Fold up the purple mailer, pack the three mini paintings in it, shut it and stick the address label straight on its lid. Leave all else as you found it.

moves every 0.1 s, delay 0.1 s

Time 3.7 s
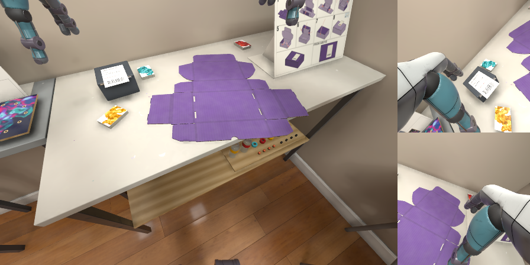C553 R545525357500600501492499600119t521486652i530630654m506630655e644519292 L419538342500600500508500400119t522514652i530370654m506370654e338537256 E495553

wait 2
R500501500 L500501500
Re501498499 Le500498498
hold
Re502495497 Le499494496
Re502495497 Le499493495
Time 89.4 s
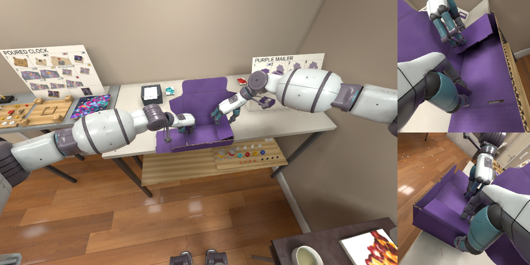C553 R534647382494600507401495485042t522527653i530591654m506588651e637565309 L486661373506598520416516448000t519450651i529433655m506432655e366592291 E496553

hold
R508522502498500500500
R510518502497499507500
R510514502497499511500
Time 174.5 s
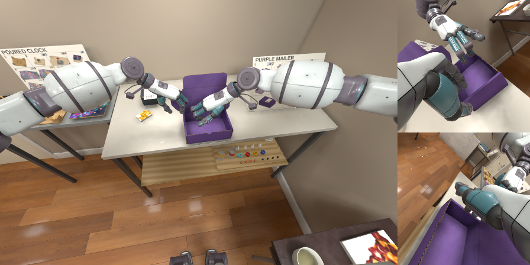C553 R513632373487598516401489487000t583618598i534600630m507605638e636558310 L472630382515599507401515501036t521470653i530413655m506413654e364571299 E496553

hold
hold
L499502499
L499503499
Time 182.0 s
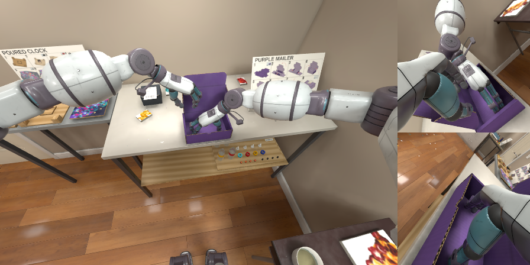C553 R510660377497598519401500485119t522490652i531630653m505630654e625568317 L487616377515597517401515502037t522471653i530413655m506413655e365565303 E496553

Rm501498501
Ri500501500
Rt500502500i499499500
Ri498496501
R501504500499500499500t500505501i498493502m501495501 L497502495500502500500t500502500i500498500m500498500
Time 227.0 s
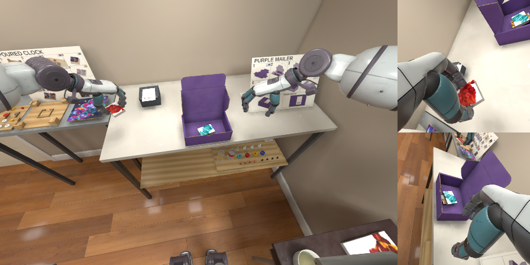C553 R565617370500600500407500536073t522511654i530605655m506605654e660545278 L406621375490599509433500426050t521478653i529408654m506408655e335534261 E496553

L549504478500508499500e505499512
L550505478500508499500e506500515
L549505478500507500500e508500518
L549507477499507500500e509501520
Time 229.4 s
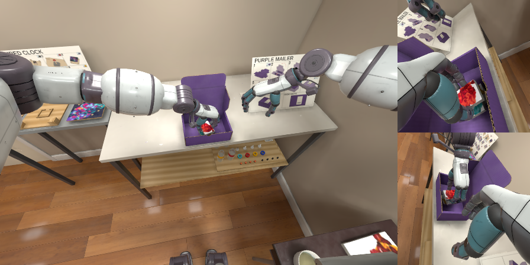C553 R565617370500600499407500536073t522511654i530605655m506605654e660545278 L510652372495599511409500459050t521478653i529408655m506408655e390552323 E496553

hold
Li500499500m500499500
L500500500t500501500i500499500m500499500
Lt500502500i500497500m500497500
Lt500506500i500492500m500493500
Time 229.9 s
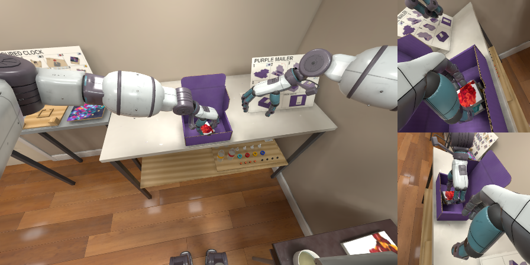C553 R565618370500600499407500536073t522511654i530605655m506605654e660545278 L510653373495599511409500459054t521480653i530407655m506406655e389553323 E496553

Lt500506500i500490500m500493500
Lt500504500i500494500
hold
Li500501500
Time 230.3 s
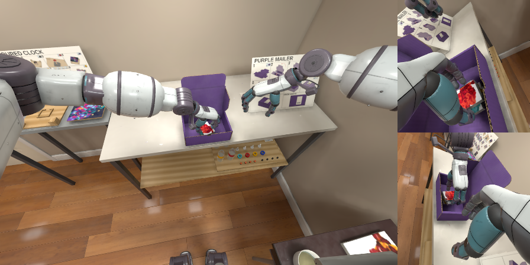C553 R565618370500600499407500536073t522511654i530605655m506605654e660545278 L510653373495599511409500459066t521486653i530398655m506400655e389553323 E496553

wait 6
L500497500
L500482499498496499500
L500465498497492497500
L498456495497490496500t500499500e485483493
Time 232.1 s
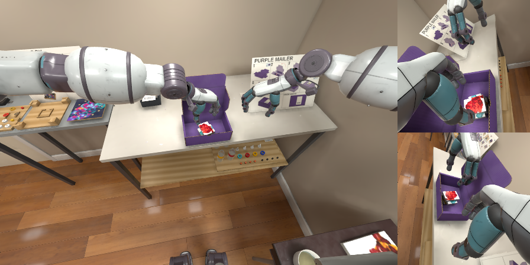C553 R565618370500600499407500536073t522511654i530605655m506605654e660545278 L508624365503600502421504439067t521486653i530398655m506399655e378542317 E496553

hold
L500499499
hold
hold
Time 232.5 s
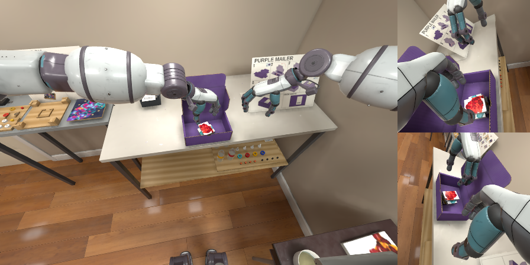C553 R565617370500600500407500536073t522511654i530605655m506605654e660545278 L508624365503600502420504440067t521486653i530398655m506399655e378542317 E496553

L500500501
hold
hold
R493498519498495501500t500501500i500499500 L498484503501492500500m500501500
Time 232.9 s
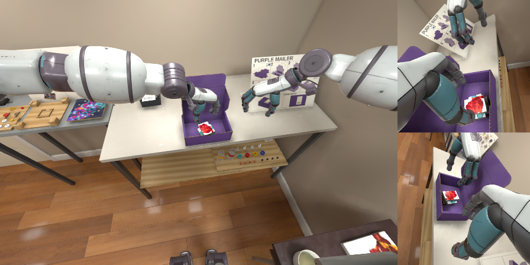C553 R565618370500600499407500536073t522511654i530605655m506605654e660545278 L508624365503600502420504440067t521486653i530398655m506399655e378542316 E496553

R487497538496490501500t500505500i500497500m500498500 L495468507502485500500t501495500i500503500m500502500
R484500547494488501500t500502500m500497500 L494461511502482499500t500499500i500501500e497486498
R485505546493487501500t500504500i500497500m500498500 L494463510501481499500t500496500i500504500m500504500e500484500
R486506548493486501500t499500500i500499500 L495463509502481500500i500502500m500502500e502484501
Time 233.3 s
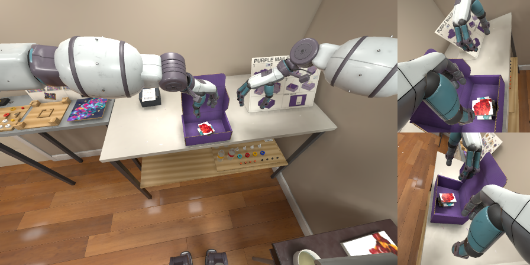C553 R561617383499600494403500525069t522514654i530603655m506604654e651547293 L506613368503600505432505427063t521483653i530400655m506400655e377538316 E496553

R486505550494486501500t500502500i500497500m500497500 L496460508502481500500t500493499i500505499m500503499e504482502
R484507548494486501500t500503500m500498500 L495461508502481500500t500499500i500502500m500503500e506481503
R481510544494486501500t500500499i500499500m500499500 L495463509502482500500t500496500i500505500m500505500e508481504
R475513535493490502500t500502500i500498500m500497500 L496466512502482500500i500502500m500501500e512481506
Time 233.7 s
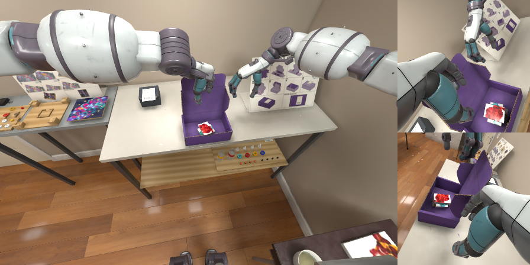C553 R555619402498599483400499504065t521516654i530600655m506601654e630552316 L504597372502600507456508411055t521479653i530404654m506403654e378531316 E496553

R469518524492494502500t500503500i500497500m500498500 L498471514502481500500t501492499i500505499m500502499e516483508
R464523511490498502500t500501500i500499500m500499500 L501478519502481500500t500499500i500502500m500503500e520487511
R459523502490500502500t500503500i500497500m500497500 L504482525502481500500t500497500i500504500m500505500e524488513
R458528495492501501500t500503500m500498500 L506493530502482500500t500501500i500499500m500499500e529494516
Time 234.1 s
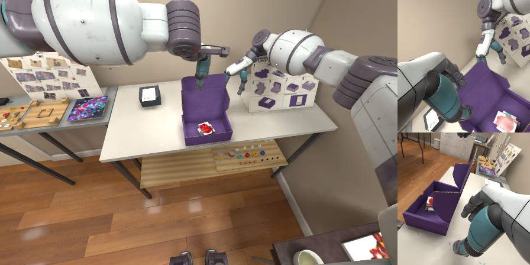C553 R544625412496596473400494494060t522518653i530598655m506599654e605559331 L503586377501599510479510403048t522475653i529408654m506406654e384524319 E496553

R458528492495500501500t500508499i500494499m500497499 L508499534502482500500t500495500i500502500m500500499e532498517
R460528489t500501500i500499500m500498500 L507505532502484500500t499500500i500500501m500501500e531502516
R460528487m500499500 L506509525502486500500t500497500i500503500m500504500e526504513
R463527485 L503512514502492501500t500496500i500504500
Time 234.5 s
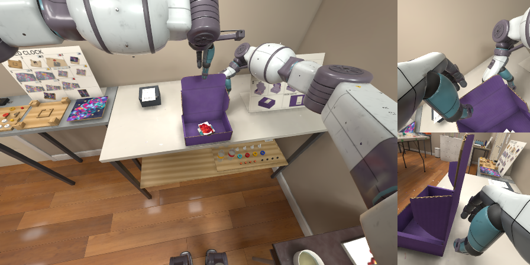C553 R526636410494592462401491495052t522523653i530594654m506597654e592567335 L505582390499599512506512401045t522473653i529409654m506408654e396523325 E496553

R467523485t500498500i500501500 L502511507t500496500i500506500m500504500
R480515486500501500500e501506498 L500512503t500496500m500504500
R493507487e509500497 L500515501t500497500i500505500m500504500
R501501493 L500515500t500497500i500505500m500504500
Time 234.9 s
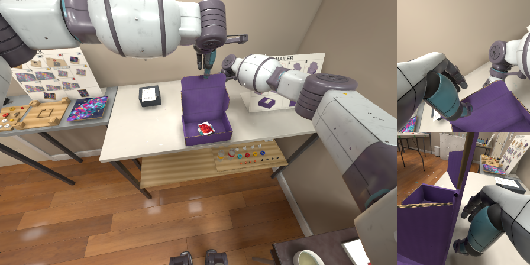C553 R511648403494592462400492495055t521520653i530596655m506596654e589572335 L506588396497599514515514402035t522469653i529415655m506413654e401526328 E496553

L501515500500500500500t500497500i500505500m500504500
L500516500t500496500i500505500m500504500
L500514500i500504500m500504500
L500508500t500496500m500504500
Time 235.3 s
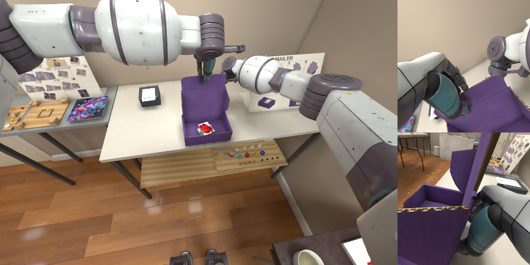C553 R510648402494592462400491495055t521520653i530596655m506596654e591571334 L506594396497599514515514402026t522466653i529420655m506418654e401530328 E496553

L500503500t500499500m500501500
Lt500496499i500504499m500501500
Lt499500500i501500500
Lt499496500i500501500m500504500
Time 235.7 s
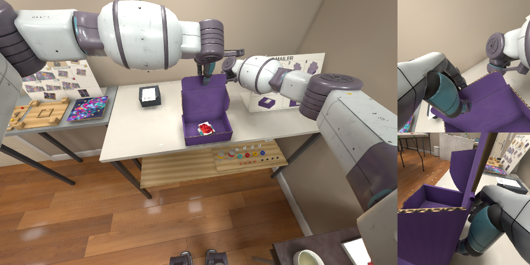C553 R511648402494592462400491495056t521520653i530596655m506596654e591571334 L506596396497599514515514402020t522463653i529423655m506421654e401531329 E496553

Li500504500
Lt500496500m500504500
Lt500496500i500505500m500504500
Lt500496500i500504500m500504500
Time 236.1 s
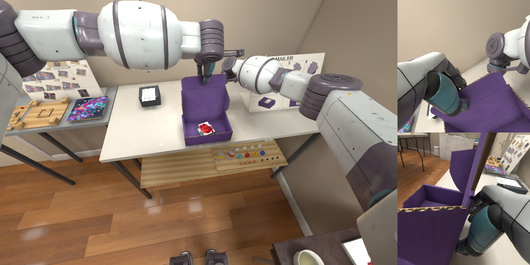C553 R511648401494592462400491495056t521520653i530596655m506596654e591571334 L506596396497599514515514402013t521459653i530427654m506425654e401531328 E496553

Lt500496500i500504500m500504500
Lt500496500i500505500m500504500
Lt500496500i500505500m500504500
Lt500496500m500504500
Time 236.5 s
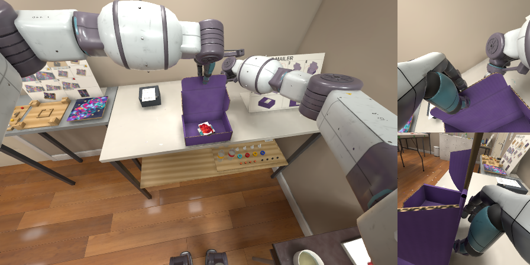C553 R511648402494592462400491495056t521520653i530596655m506596654e591571334 L506596396497599514515514402005t521455653i530431655m506429654e401531329 E496553

Lt500501500i500500499m500505500
Lt500496499i500504499m500501500
Lt501487495i500510496m500502498
Lt502478492i499515495m500504497
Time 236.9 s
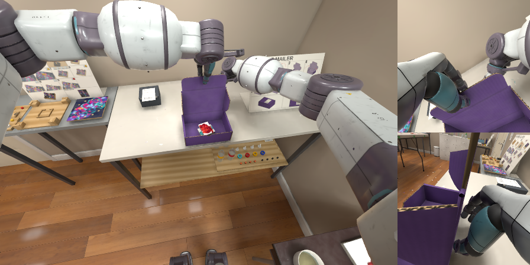C553 R511648402494592462400491495056t521520653i530596655m506596654e591571334 L506596396497599514515514402001t521455653i530433655m506433655e401531329 E496553

Lt503476491i499516494m500506497
L500500499501500500500i499516493m500506497
L501502494507500501500e500498500
L502503487514500503500e500499500
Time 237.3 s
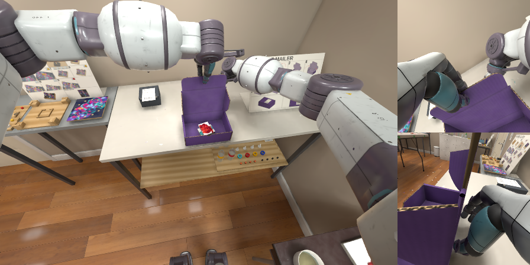C553 R511648401494592462400491495056t521520653i530596655m506596654e591571334 L506596396497599514515514402000t521452653i529435655m506433654e401531328 E496553

L502505483517500503500e502503501
L502507483518500503500e504506502
L502509484518500503500e507508504
L502510485518500504500e510509505
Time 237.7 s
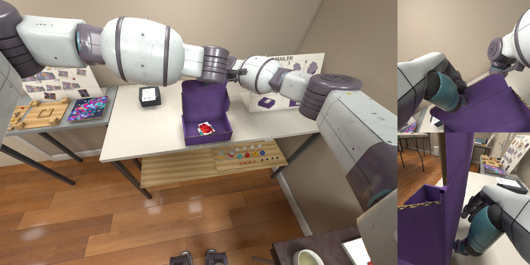C553 R511648402494592462400491495056t521520653i530596655m506596654e591572335 L507597392495594533515534407000t521451653i529434655m506433654e402532329 E496553

L502512487518500504500e513511506
L502514489517500504500e515512506
L501516491517500503500e516515507
L501518492517500503500e518516507
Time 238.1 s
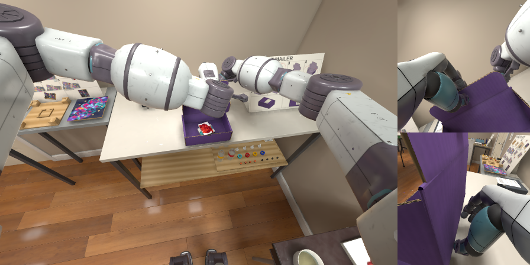C553 R511648402494592462400491495056t521520653i530596655m506596654e591572335 L508598386491580560512560421000t521450652i529432655m506431654e406535331 E496553

L501521493517500504500e521518507
L501522495518500504500
L500525496518500503500e519531505
L500526497517500503500e513541502
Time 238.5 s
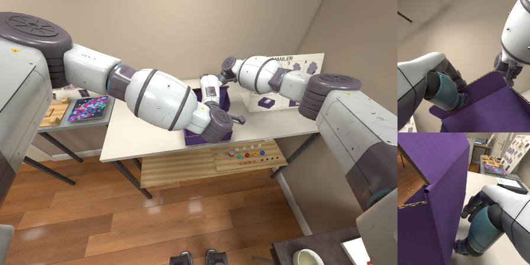C553 R511648402494592462400491495056t521520653i530596655m506596654e591572335 L508602383488561578509579440000t521447651i529431656m506430655e414541334 E496553

L500525499517499503500e503555496
L500523499516499503500t502485494i500515494m501507497e493568488
L500517498510500502500t501494498i500505498m500502499e490554487
L500509497t500498499i500499500m499500500e492529491
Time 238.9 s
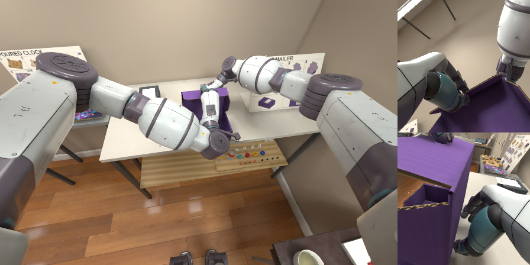C553 R511648402494592462400491495056t521520653i530596655m506596654e591571334 L508609381486539591506592462000t521450653i529431655m506430655e416562332 E496553

L500503498t500498499m499500500e493514494
L500502497e494512494
L500501496t500499499m501500499e494512495
L500500495t500500499i500500499m501500499e495511495
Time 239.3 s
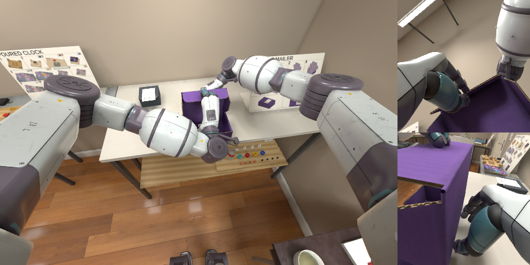C553 R511648401494592462400491495056t521520653i530596655m506596654e591571334 L508611380486535592505593465003t522451653i530428656m505428655e413571329 E496553

L500500493497500500500t500504499i500496499m501496499e494511494
L501497490493500499500t500503501i500497499m500498500e492510494
L502496488491500499500t500507501i500495499m500495500e492510493
L501495489491500499500t500506501i500497499e492512493
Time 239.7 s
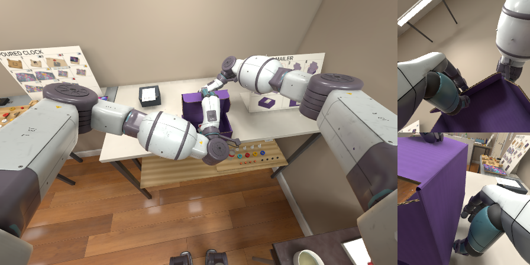C553 R511647402494592462400491495056t521520653i530596655m506596654e591571334 L509610376486540591506592460009t522454652i530424655m506424654e410575327 E496553

L500489498490500498500t500508500i500495498m500493499e488510492
L498485507488500498500t500504501i500498499m500497500e486509491
L498481512488500498500t500506500i500496499m500495499
L498481513488500498500t500505500i500496500m500498500
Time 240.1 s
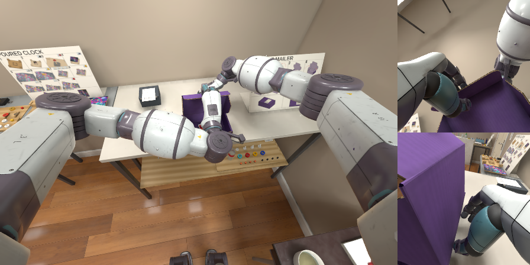C553 R511648401494592462400491495056t521520653i530596655m506596654e591571334 L509606375487554583508584447022t521461653i530419654m506418654e405580323 E496553

L498479513488500498500t500508500i500494500m500495500
L498478513487500498500t500504500i500498501m500499500
L498475514487501498500t500505500i500497501m500496500e494482503
L497473515488501498500i500499501m500498500e495480504
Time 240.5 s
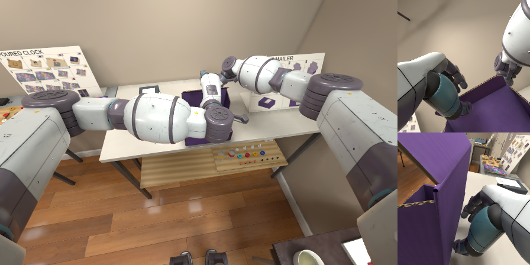C553 R511648402494592462400491495056t521520653i530596655m506596654e591571334 L508598380488569572510573432034t521468653i530414654m506414654e402576323 E496553

L497472516488500497500t500506500i500496500m500495500e496481504
L497474516487500497500t500502500i500499500m500499500e498484504
L498477518487500498500t500505500i500496500m500496500e499484503
L497483522487500498500t500502500i500498500m500499500e501487503
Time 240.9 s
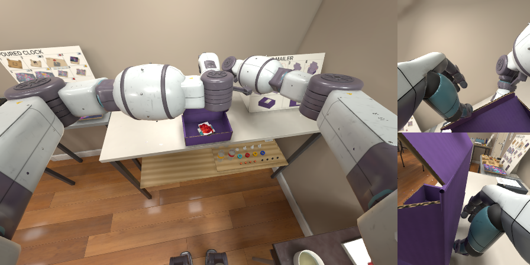C553 R511648401494592462400491495056t521520653i530596655m506596654e592571334 L507587386491581558512558420041t521473653i530411654m506411654e400567325 E496553

L496490527488500498500t500505500i500495500m500495500e501491502
L495498530488500498500t500502500i500498500m500499500e501495502
L494502533488500497500t500505500i500496500m500496500e503496502
L494503532489500497500t500506500i500495500m500495500e504496502
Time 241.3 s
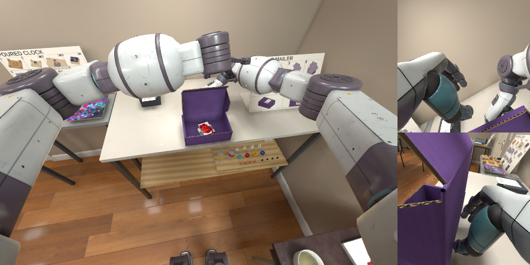C553 R511648402494592462400491495056t521520653i530596655m506596654e591572334 L506583395493590543513544411047t521476653i530408655m506408654e401563327 E496553

L496503520493500498500i500495500
hold
L500500500
hold
